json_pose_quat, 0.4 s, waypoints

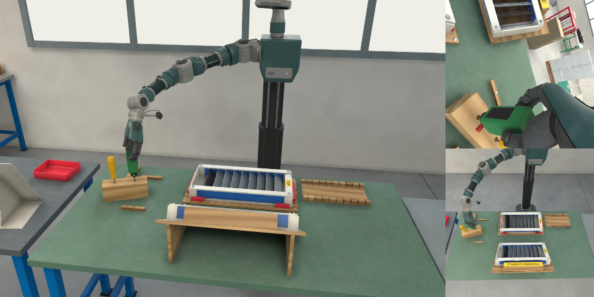R 644 -588 199, 10 -37 -92, 88 46 -9, 38, tips 25 21 124, 22 76 126, 6 73 125, -10 42 56, -21 38 54. Base. Camera 2033 -22 926, -89 -11 -43, -13 99 0
{"arm": {"position": [0.644, -0.588, 0.199], "rotation": [0.139, 0.500, 0.844, -0.137], "gripper": 0.038, "thumb": [0.025, 0.021, 0.124], "index": [0.022, 0.076, 0.126], "middle": [0.006, 0.073, 0.125], "ring": [-0.010, 0.042, 0.056], "little": [-0.021, 0.038, 0.054]}, "base": [0.000, 0.000, 0.000]}

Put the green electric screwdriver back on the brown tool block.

{"arm": {"position": [0.644, -0.589, 0.197], "rotation": [0.138, 0.500, 0.844, -0.138], "gripper": 0.052, "thumb": [0.022, 0.013, 0.124], "index": [0.023, 0.083, 0.126], "middle": [0.006, 0.082, 0.125], "ring": [-0.010, 0.040, 0.058], "little": [-0.021, 0.038, 0.056]}}
